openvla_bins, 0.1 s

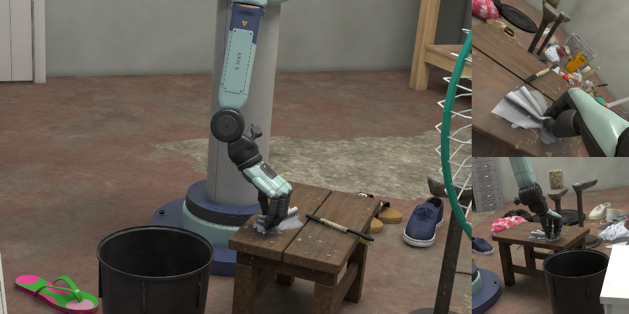R 80 142 1740, -6 94 34, 91 19 -36, 0, tips 15 40 125, 22 52 126, 3 46 125, -13 47 121, -28 49 109. Camera 995, 7 -94 -33

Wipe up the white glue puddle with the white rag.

129 127 132 128 128 128 0 128 128 128 128 128 128 128 128 128 128 128 128 128 128 128
